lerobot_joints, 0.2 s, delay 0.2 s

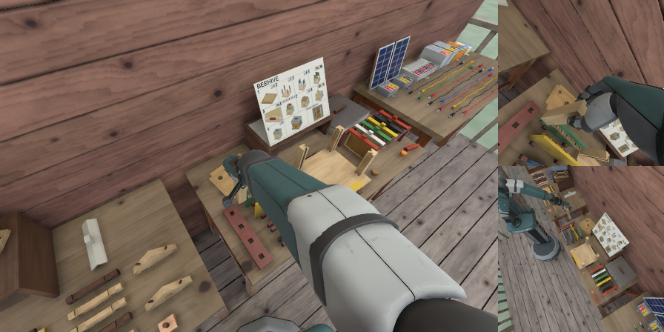R joints -89 24 102 15 -20, 66 598 319, 20 5 -98, -25 97 0, 24, tips 19 28 125, 24 68 125, 5 66 123. Torso joints 689. Base. Head 70 53. Camera -36 243 873, 21 57 -79, 94 -35 0
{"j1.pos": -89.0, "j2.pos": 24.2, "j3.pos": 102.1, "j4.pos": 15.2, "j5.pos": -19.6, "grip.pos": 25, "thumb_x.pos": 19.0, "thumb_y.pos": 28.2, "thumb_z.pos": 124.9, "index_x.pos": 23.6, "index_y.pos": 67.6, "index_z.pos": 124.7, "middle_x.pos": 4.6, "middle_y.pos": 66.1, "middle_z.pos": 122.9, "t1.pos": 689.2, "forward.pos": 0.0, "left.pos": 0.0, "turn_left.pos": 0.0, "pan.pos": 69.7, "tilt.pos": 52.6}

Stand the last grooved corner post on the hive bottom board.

{"j1.pos": -89.1, "j2.pos": 24.2, "j3.pos": 102.1, "j4.pos": 15.2, "j5.pos": -19.5, "grip.pos": 9, "thumb_x.pos": 20.6, "thumb_y.pos": 57.3, "thumb_z.pos": 113.7, "index_x.pos": 21.8, "index_y.pos": 52.0, "index_z.pos": 119.9, "middle_x.pos": 4.7, "middle_y.pos": 52.5, "middle_z.pos": 116.6, "t1.pos": 689.2, "forward.pos": 93.3, "left.pos": 0.5, "turn_left.pos": 0.7, "pan.pos": 69.7, "tilt.pos": 52.6}
